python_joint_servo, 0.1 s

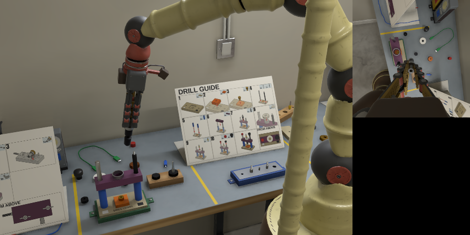R joints -48 0 23 88 -2 57 -30, 435 431 291, 17 14 -98, 97 -22 14, 13. Torso joints 176. Base. Camera -503 656 765, 83 -33 -44, -39 -92 -3
arm.servo_j([-0.830, 0.002, 0.397, 1.532, -0.034, 0.987, -0.518])
arm.gripper.move(0.013)
torso.move(0.176)
base.move(0.000, 0.000, 0.000)

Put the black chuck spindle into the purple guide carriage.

arm.servo_j([-0.909, 0.169, 0.356, 1.391, -0.016, 1.159, -0.502])
arm.gripper.move(0.007)
